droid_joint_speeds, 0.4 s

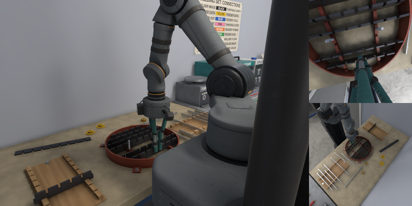R joints 52 -61 30 137 -3 15 -25, 413 -81 35, 0 0 -100, 50 -87 0, 11. Torso joints 792. Base. Camera -122 402 440, 72 -63 -30, -66 -75 -1

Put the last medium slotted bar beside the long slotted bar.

[0.00, 0.00, 0.01, 0.00, 0.00, -0.01, 0.00, 0.80, 0.000, 0.000, 0.000, 0.000]
